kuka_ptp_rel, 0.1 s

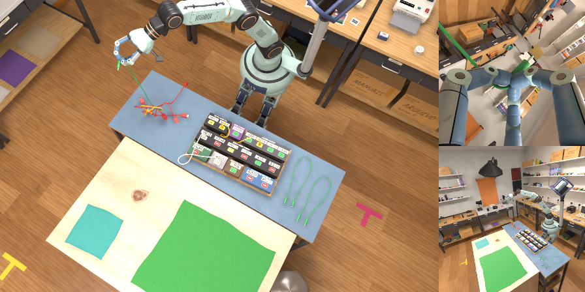R joints 32 18 45 6 47 -15, 621 -344 589, 77 -43 -47, 52 -1 85, 0, tips 0 -8 134, 5 3 130, -7 7 135. Torso joints 255. Base. Camera 1095 351 1626, -34 -18 -92, -52 85 2

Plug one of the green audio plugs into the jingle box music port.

PTP_REL {A1 -0.01, A2 1.02, A3 -2.39, A4 -0.12, A5 0.41, A6 0.15}
GRIP(25.1)
SET_thumb({thumb_x 0.0, thumb_y 1.2, thumb_z 0.1})
